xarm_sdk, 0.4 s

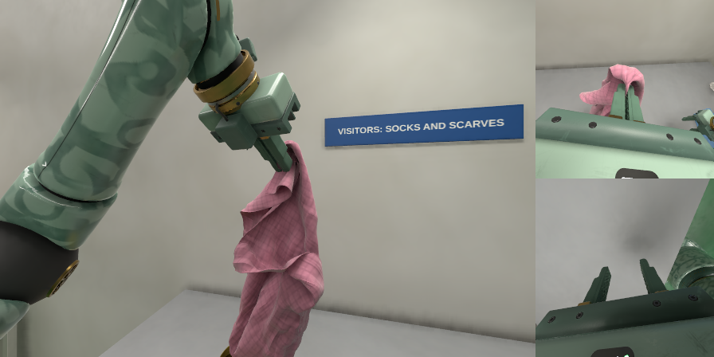R 502 -272 296, 9 2 -100, -94 -33 -9, 50. L 599 87 586, 77 -28 -58, -34 -94 0, 2. Base. Head 15 0. Camera 277 22 561, 97 26 0, 26 -97 0
right.set_servo_cartesian([502.4, -272.2, 296.3, -174.8, -0.7, -70.5])
right.set_gripper_position(386)
left.set_servo_cartesian([599.0, 87.0, 586.2, -179.8, -54.6, -20.0])
left.set_gripper_position(19)
base.move(0.0, 0.0, 0.0)
head.move(15.1, -0.1)

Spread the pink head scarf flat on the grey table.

right.set_servo_cartesian([502.3, -271.1, 296.7, -174.8, -0.7, -70.5])
left.set_servo_cartesian([599.0, 88.6, 586.2, -180.0, -54.6, -19.9])
left.set_gripper_position(0)
base.move(6.8, -73.5, 0.3)
head.move(15.0, 0.1)
